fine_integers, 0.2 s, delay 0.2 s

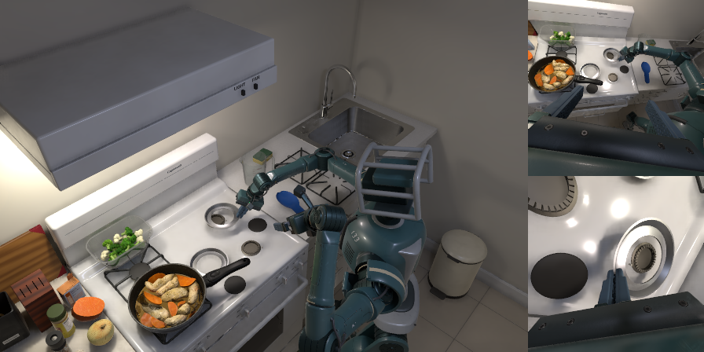R 603 -202 965, 46 14 -88, 84 26 48, 2. L 300 176 1392, 49 -55 -68, -74 -67 0, 110. Base. Camera 168 1015 2270, 20 -74 -65, -97 -25 -1
60280,-20235,96550,16605,22386,5686,235,29980,17602,139201,23878,-10665,10392,11000,0,0,0

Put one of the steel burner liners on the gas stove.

63207,-20578,95088,16577,22360,5677,1,29992,17592,139204,23878,-10662,10392,11000,-23,-2,-1
